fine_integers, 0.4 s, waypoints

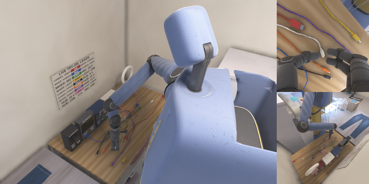R 458 -325 34, 1 2 -100, -37 93 2, 18, tips 0 -21 158, 15 19 160, -15 20 160. Base. Camera 96 514 1234, 19 -76 -61, -96 -28 4
45759,-32472,3419,-5868,30718,339,1822,0,-2099,15824,1517,1947,16016,-1517,1998,15982,0,0,0

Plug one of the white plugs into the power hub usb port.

45367,-33203,3592,1084,31215,195,1854,0,-2152,15911,1517,1978,16031,-1517,2029,15997,-3,0,-2
